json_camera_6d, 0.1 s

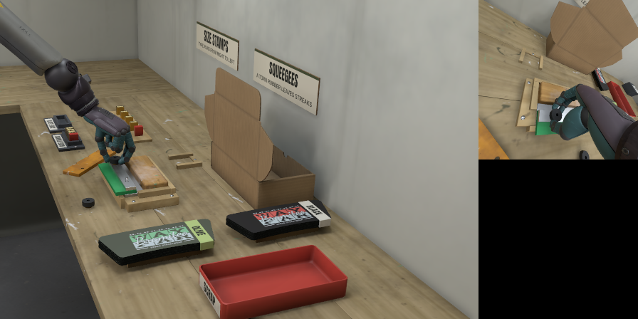R -306 -4 1506, -5 93 37, 100 5 0, 20, tips 14 29 124, 24 63 125, 6 64 125, -10 42 56, -22 42 51. Base. Camera 631, 4 -93 -37
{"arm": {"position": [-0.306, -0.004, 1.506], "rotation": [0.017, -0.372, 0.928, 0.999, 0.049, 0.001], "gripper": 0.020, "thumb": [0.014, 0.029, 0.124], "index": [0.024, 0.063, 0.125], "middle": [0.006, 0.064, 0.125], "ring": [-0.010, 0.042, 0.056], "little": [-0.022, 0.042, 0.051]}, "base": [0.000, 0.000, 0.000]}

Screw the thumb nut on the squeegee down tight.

{"arm": {"position": [-0.305, -0.006, 1.506], "rotation": [0.551, -0.287, 0.784, 0.834, 0.231, -0.502], "gripper": 0.005, "thumb": [0.017, 0.043, 0.120], "index": [0.023, 0.056, 0.123], "middle": [0.006, 0.058, 0.123], "ring": [-0.010, 0.043, 0.056], "little": [-0.022, 0.042, 0.050]}, "base": [0.000, 0.000, 0.000]}
